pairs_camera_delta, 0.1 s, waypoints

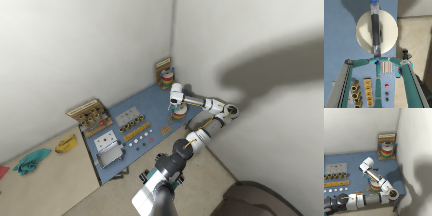R 106 18 1026, 0 51 86, 5 86 -51, 12, tips 0 -13 199, 11 5 199, -10 7 199. Base. Head -46 59. Camera 1101, 0 -51 -86

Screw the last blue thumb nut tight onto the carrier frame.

position x=-1 y=+3 z=+4 rotation rx=+0.1 ry=+29.9 rz=+51.3 grip=+1 thumb thumb_x=+0 thumb_y=+1 thumb_z=+0 index index_x=-1 index_y=+3 index_z=+1 middle middle_x=-2 middle_y=-2 middle_z=+1 | base forward=+0 left=+0 turn_left=+0.0 | head pan=+0.5 tilt=+0.0
